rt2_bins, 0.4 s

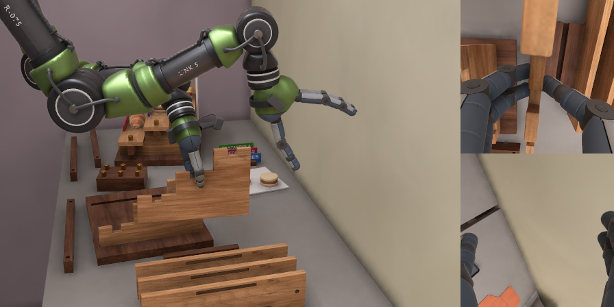R 692 -344 372, 74 -15 -65, 64 -13 76, 126, tips 0 -75 146, 12 74 147, -12 74 147. L 491 -134 210, 20 -1 -98, 5 -100 2, 6, tips 0 11 144, 12 -12 146, -12 -12 146. Base. Camera 308 -1334 753, 19 91 -37, 98 -21 0

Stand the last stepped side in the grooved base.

0 128 128 128 128 128 128 0 128 128 128 128 128 128 128 128 128 116 177 180 123 125 130 255 128 128 128 128 128 128 128 128 128 128 128 128
